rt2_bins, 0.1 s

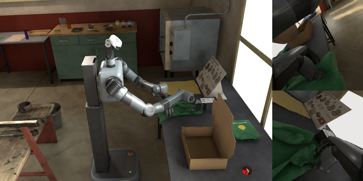R 719 -18 31, 11 2 -99, 75 66 9, 40, tips 17 18 124, 26 75 125, 6 75 125, -15 75 121. L 471 -56 27, 1 0 -100, -33 94 0, 37, tips 17 -20 124, 26 -73 125, 6 -73 124, -15 -73 121. Base. Camera 246 -1768 1210, -1 88 -48, 100 -2 -4

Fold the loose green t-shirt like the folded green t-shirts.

0 128 128 127 128 128 128 150 128 128 128 128 128 128 128 128 128 128 128 128 128 129 128 128 128 128 156 128 128 128 128 128 128 128 128 128 128 128 128 128 128 128
